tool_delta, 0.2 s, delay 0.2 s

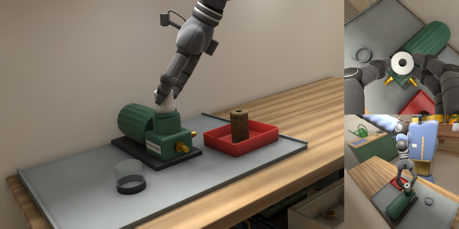R -33 174 784, -54 83 14, 24 -1 97, 35, tips 0 -29 176, 15 29 178, -15 28 178. Base. Camera 350, -3 28 96, 99 11 0

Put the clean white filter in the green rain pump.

R495500507500500500485t500512496i500489497m500491498 B500500500
